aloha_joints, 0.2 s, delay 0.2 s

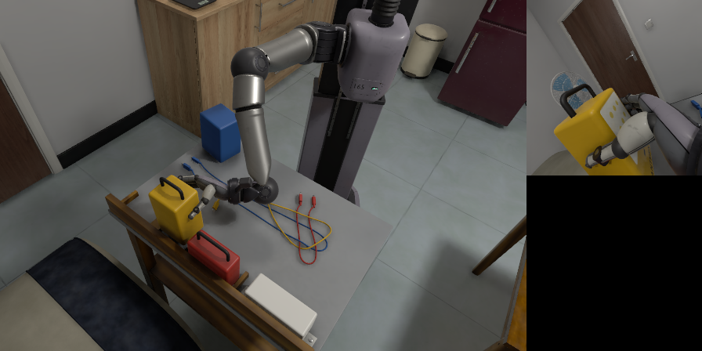R joints 103 39 30 83 39 99 42, 555 -443 132, 73 -67 -13, -67 -74 8, 81, tips 12 -9 103, 17 91 101, 3 85 106, -11 86 102. Torso joints 707. Base. Camera 1048 -235 788, -68 -3 -73, -12 99 7
[1.800, 0.676, 0.521, 1.452, 0.683, 1.731, 0.730, 1.00, 0.012, -0.009, 0.103, 0.017, 0.091, 0.101, 0.003, 0.085, 0.106, -0.011, 0.086, 0.102, 0.707, 0.000, 0.000, 0.000]

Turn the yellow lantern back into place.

[1.802, 0.678, 0.521, 1.457, 0.682, 1.734, 0.731, 0.86, 0.013, 0.018, 0.105, 0.017, 0.074, 0.105, 0.004, 0.063, 0.105, -0.011, 0.078, 0.104, 0.707, 0.000, 0.000, 0.000]
